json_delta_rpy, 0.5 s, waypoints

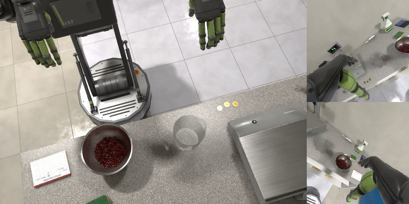R 357 -58 459, 0 0 -100, 100 0 0, 96, tips 15 -12 123, 21 106 124, 4 106 125, -13 107 122, -28 104 102. L 431 350 464, 0 0 -100, -100 0 0, 96, tips 15 12 123, 21 -106 124, 4 -106 125, -13 -107 122, -28 -104 102. Camera 861 125 1086, -37 7 -93, 27 96 -4

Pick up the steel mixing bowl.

{"right": {"position": {"x": 3.0, "y": 1.5, "z": -3.3}, "grip": 0.75, "thumb": {"thumb_x": 0.1, "thumb_y": 17.8, "thumb_z": 1.7}, "index": {"index_x": -0.1, "index_y": -17.5, "index_z": 0.9}, "middle": {"middle_x": 0.0, "middle_y": -15.6, "middle_z": 0.1}, "ring": {"ring_x": 0.0, "ring_y": -14.9, "ring_z": 0.2}, "little": {"little_x": 0.0, "little_y": -9.0, "little_z": 5.0}}, "left": {"position": {"x": -3.0, "y": -2.7, "z": -22.7}, "rotation": {"roll": 1.0, "pitch": -2.6, "yaw": -1.6}, "grip": 0.75, "thumb": {"thumb_x": 0.2, "thumb_y": -17.5, "thumb_z": 1.7}, "index": {"index_x": -0.1, "index_y": 17.5, "index_z": 0.9}, "middle": {"middle_x": 0.0, "middle_y": 15.6, "middle_z": 0.1}, "ring": {"ring_x": 0.1, "ring_y": 15.9, "ring_z": 0.2}, "little": {"little_x": 0.0, "little_y": 9.0, "little_z": 5.0}}}
